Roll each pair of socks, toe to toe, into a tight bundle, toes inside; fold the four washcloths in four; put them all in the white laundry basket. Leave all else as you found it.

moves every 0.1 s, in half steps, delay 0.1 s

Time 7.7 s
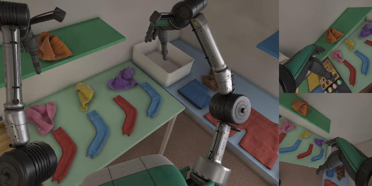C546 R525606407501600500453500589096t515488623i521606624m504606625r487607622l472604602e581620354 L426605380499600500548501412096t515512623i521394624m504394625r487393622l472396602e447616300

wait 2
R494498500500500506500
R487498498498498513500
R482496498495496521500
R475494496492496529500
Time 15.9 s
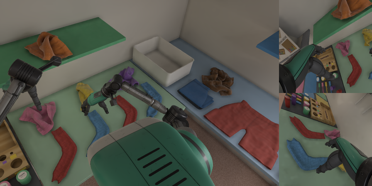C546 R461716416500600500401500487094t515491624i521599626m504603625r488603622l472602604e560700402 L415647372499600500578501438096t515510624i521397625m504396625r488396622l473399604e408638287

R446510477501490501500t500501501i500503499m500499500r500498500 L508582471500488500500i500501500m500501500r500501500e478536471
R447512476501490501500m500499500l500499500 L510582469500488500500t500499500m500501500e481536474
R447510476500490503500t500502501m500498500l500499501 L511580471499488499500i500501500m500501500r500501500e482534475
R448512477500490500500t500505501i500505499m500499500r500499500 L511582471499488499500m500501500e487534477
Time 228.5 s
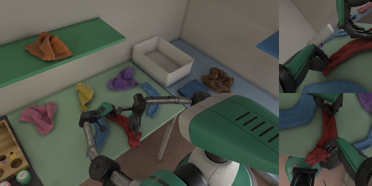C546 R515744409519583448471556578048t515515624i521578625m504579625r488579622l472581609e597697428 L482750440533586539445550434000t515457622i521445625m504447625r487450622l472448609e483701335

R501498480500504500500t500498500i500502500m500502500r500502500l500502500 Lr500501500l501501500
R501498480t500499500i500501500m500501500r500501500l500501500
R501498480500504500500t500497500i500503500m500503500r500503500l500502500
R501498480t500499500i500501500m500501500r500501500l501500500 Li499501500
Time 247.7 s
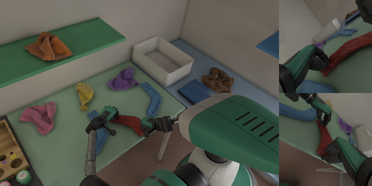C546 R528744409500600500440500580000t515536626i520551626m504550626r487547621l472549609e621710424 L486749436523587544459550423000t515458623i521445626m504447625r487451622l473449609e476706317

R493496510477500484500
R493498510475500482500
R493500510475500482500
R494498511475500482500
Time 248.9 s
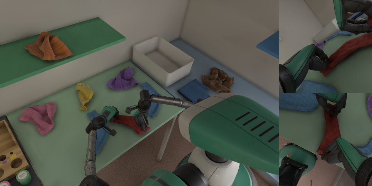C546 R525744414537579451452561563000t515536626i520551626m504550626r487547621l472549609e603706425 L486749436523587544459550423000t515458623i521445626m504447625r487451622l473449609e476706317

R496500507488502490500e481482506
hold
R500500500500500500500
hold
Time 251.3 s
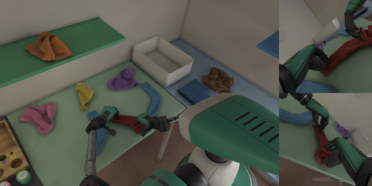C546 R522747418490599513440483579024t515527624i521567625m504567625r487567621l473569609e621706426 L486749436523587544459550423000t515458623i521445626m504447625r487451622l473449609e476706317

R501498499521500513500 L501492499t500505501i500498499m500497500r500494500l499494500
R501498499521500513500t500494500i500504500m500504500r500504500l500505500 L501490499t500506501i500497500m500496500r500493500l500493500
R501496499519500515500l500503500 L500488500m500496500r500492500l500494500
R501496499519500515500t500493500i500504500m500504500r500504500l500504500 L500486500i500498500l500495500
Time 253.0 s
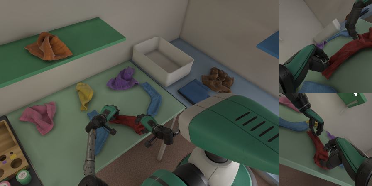C546 R522745418471588537447453570041t515518624i521575625m504575625r487575621l472577609e625709424 L486748436523587544459550423005t515462624i521443625m504442625r487442622l472440609e475705316

R500500500 L500510500t501493498i500505499m500502499
R501494499506500503500 Lt500501501i501500500m500501500r500499500l500499500
R503486497510502507500t500498500m500501500r500501500l500501500 Li500499500
R504482499511502509500 Lt499506502
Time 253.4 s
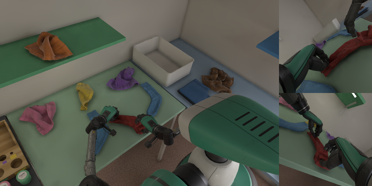C546 R522744418470587540447450569041t515519624i521575625m504575625r487575621l472577609e625709424 L486749436523587544459550423000t515459623i521445625m504444625r487445622l473443609e475706317

R503482497511500509500t500499500 Lr500499500
R507488493514500509500 L500502500t499506501
R512494489517500512500t500501500
R510498488519500515500 Lt500506501
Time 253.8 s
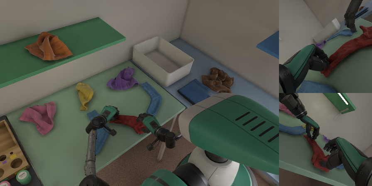C546 R523741417465580548452441564042t515517624i521575625m504576625r487576621l472578610e626710423 L486749436523587544459550423001t515460624i521444625m504444625r487443622l472441609e475706317

R510500488519500515500 Lt500506501
R509504492517500512500e500506494 Lt500507502
R506508495515500510500e497504497
R503508497515502510500
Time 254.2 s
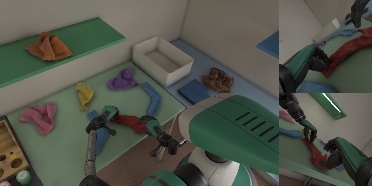C546 R525741416457570557458428556042t515518624i521575625m504576625r487576621l472578610e627712421 L486749436523587544459550423002t515462624i521444625m504444625r487443622l472441609e475706317

R503510497514500509500
R503510497514500509500 Lt499507502
R504510496511500509500
R503506497508500506500
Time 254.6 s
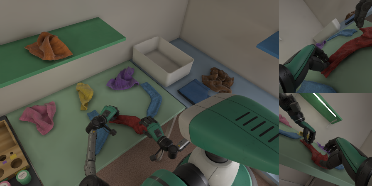C546 R526743415452560564464420548042t515518624i521575625m504576625r487576621l472578610e627713420 L486749436523587544459550423003t515462624i521444625m504444625r487443622l472441609e475706317

hold
R499500501500500500500
Lt499507501
Lt499508501
hold
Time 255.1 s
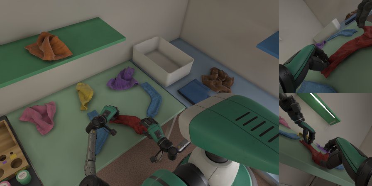C546 R526743415451557566465418546042t515518624i521575625m504576625r487576621l472578610e627714419 L486749436523587544459550423003t515462624i521444625m504444625r487443622l472441609e475706317

Rt500503500i500498500m500497500r500497500l500499500
R500502497497500497500i500499500m500499500r500494500l500494500
R500504497494500497500t501508499i500497500m500498500
R500504497494500497500t500503500i500497500m500496500r500497500l500498500
R501504499493500496500i500499500m500499500r500497500l500497500
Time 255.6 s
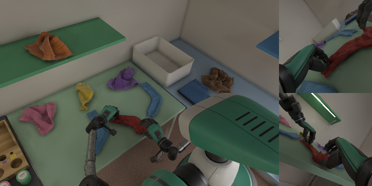C546 R526743415452559564464420548036t515522624i521573625m504574625r487571621l472573610e627714419 L486749436523587544459550423004t515463624i521444625m504444625r487443622l472441609e475706317

R501504499493500496500t500505499i500497499m500498499r500497500l500497500
R500504497493500496500t500503500i500497500m500496500r500496500l500496500
R499504499492500494500t500503500l500497500
R500502500489500491500t500501501i500498501m500496501r500496500l500495500 Lt500507502
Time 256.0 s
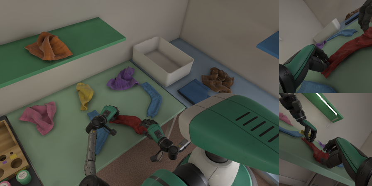C546 R526745414454564561462423551028t515527624i521570624m504571625r487567621l472570610e627714419 L486749436523587544459550423004t515463624i521444625m504444625r487443622l472441609e475706317

R500502500488500490500t500502500i500497500m500495500
R500504500486498491500t500503500i500496500m500495500r500495500l500495500
R500504500488500492500t500504500i500496500m500495500
R500502500488500490500i500496500m500496500
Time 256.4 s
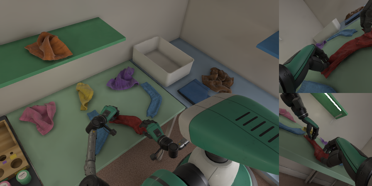C546 R526746414458572555457431558021t515529624i521566625m504564625r487563621l472565610e628713420 L486749436523587544459550423003t515463624i521444625m504444625r487443622l472441609e475706317

R499500501482500487500t500503500i500496500e495488510
R496500504479500484500i500499500r500497500l500496500
R496500504477500484500t500508498i500496499m500497499r500496500
R496500504475500482500t501513496i500494498m500496498r500496500l501496500
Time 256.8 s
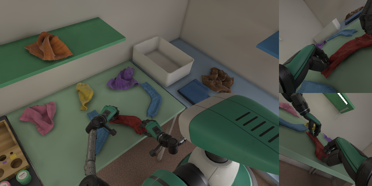C546 R527747414466582546451443566013t516533624i521562625m504561625r487560621l472562610e627711421 L486749436523587544459550423004t515463624i521444625m504444625r487443622l472441609e475705317

R497498506475500482500t501512496i500494498m500496498
R496498504477498484500t501507498m500497499r500498500l500498500
R496500504478498482500t500501500i500499500m500499500
R497500506477500481500t500498501e487486512
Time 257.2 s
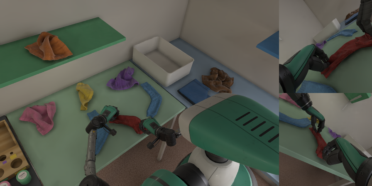C546 R526747414477593530444462574000t516544621i521556623m504556623r487556621l473558610e626709423 L486749436523587544459550423004t515463624i521444625m504444625r487443622l472441609e475705317

R497500506475500482500t499497501i500500501m500500501r500499500l500499500
R494500505477500484500t499496502i500501501
R496502504477500484500t499495502i500502501r500499500l500499500
R497502506475500482500r500499500
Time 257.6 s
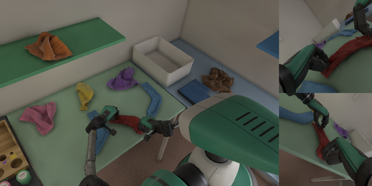C546 R526747415490599513441483579000t516542622i521557624m504556624r487555621l472557610e624707425 L486749436523587544459550423004t515463624i521444625m504444625r487443622l472441609e475705317

R497500506475500482500t500497501m500501501r500501500l500501500 Lt499507501
R496498504475500482500t500496501i500503501m500503501r500505500l500505500
R496498504477500481500t500495501m500505501r500507500l500506500
R496498504477500481500t500495501i500503501r500506500l500506500e474488508
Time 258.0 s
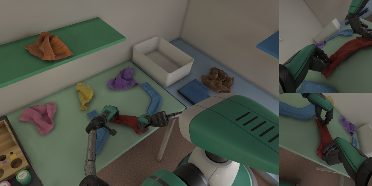C546 R526747415503600495440506580005t515537624i521558625m504557625r487556621l472558610e620706426 L486749436523587544459550423004t515463624i521444625m504444625r487443622l472441609e475705317

R497498503474500481500i500503500m500504500 Lt499506502
R497498503475500482500t500498500i500504500m500505500r500503500l500503500
R502500496485500490500t500497500i500505500m499506500r500504500l500503500 L503506494
R507498490493500496500r500503500 L506506492
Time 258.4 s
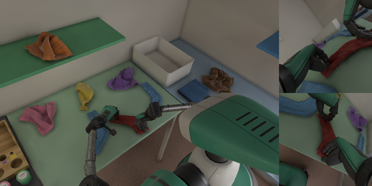C546 R526747415517596477442528577014t515532625i521561625m504561625r487561621l472564610e614704427 L486749436523587544459550423003t515463624i521444625m504444625r487443622l472441609e475705317

R512498486t500495500i500506500m500507501r500504500l501504500 L508504488
R510498485499500499500t500497500 L508504488t501507502
R509500486499500499500t500495500i500507500m500507501r500505500l500505500 L509506489
R509500486 L509506489
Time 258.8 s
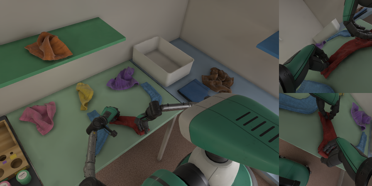C546 R527746412519595474443532576025t515528624i521568625m504568625r487566621l473568610e615704427 L487748434523587544459550423004t513463625i521444625m504444625r487443622l472441609e474705314

R512500486497500497500t500495500i501507500m500507500r500505500l500505500 L509506489t502506501
R510500485 L509506489
R510500485500500500500t500495500i500506500m500507500r500504500l500505500 L509506489
R512500483503500503500t500496500m500505500r500504500 L508506488t502506501
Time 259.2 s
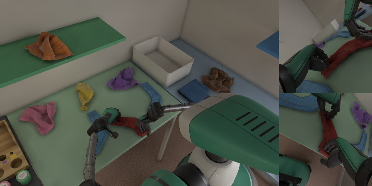C546 R530746409520594473443533575036t515523624i521575625m504575625r487571621l473573610e616705427 L489748432523587544459550423004t514463625i521444625m504444625r487443622l472441609e474705312

R512502483504500504500t500495500i500505500m500506500r500505500l500505500 L508506488t502506501
R512502483506500503500t500495500i500504500r500504500 L509506489
R512502483506500503500t500495500i500505500m500505500r500504500l500504500 L509504489
R512502483504500504500 L509504489
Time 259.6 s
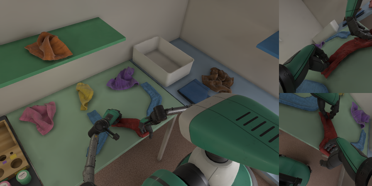C546 R532746406518596477443529576047t515518624i521580625m504581625r487577621l472579610e618705426 L490749430523587544459550423003t515463624i521444625m504444625r487443622l472441609e473705310

R507502490503500503500i500502500m500502501
Ri500499500m500500501
Ri500498500m500498501
Ri500497500
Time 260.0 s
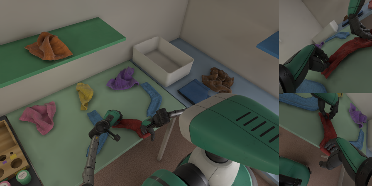C546 R533746404516597479442526577052t515515624i521582625m504583625r487579621l472581610e619706426 L491749428523587544459550423004t515463624i521444625m504444625r487443622l472441609e472705308

Rt500497500i500500501m501500500r500503500l500503499
R502502496i500501500 L506506495
R504504493501500501500i500501500 L507506490t501505502
R505504490l500501500 L509506489
R506504489503498500500m500500501 L509506489
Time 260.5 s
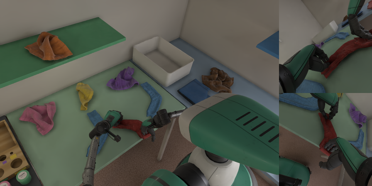C546 R534746403515597480442525577055t514512624i521582625m505582625r487581621l472584609e620706426 L492749427523587544459550423003t515463624i521444625m504444625r487443622l472441609e472705307

R506504489507500504500 L509506489
R509502489511502509500m499500501 L507506490
R509502489515502510500 L507506490t501506501
R508502488515502510500 L507506490
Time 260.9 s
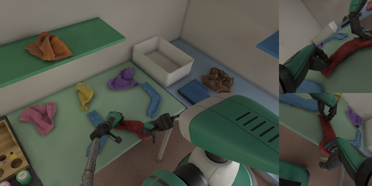C546 R535746401511598486441518579055t514512624i521582625m504582626r487582621l472584609e621706425 L493749426523587544459550424003t515462625i521444625m504444625r487443622l472441609e472705306

R506504492518502513500i500499500e507502499
R503506494522502515500e508502500 L503504497t500506501
R501506499523502516500m500500499
R501506499523502516500 Lt500507501
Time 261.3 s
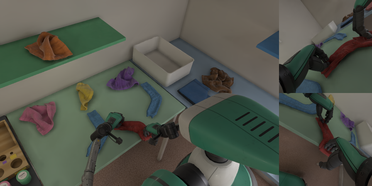C546 R536747400500600501441500581054t514512624i521581625m504582626r487582621l472584609e623707425 L494749425523587544459550423003t515462624i521444625m504444625r487443622l472441609e471705304

R503508497523500516500i500501500
R502508496523500516500r500501500l500501500
R500508497523502516500
R500510497523502516500 Lt500504501r500502500l500502500
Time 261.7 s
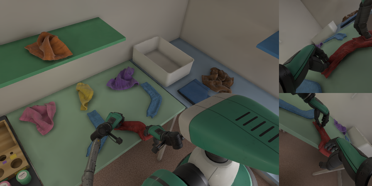C546 R536748400488598518443478579055t514512624i521582625m504582625r487582621l472585609e625709423 L494749425523587544459550423004t515463624i521444625m504444625r487443622l472441609e471705304

R500510497523502516500 Lt500497499i500502499m500502499r500506500l500506500
R501508499523500516500l500499500 L501504499t501492498i500504499m500503499
R500508500525500518500e497506494 Lt501492498i500504499
R499510501525500518500t501501500r500498500l500498500 Li500503499
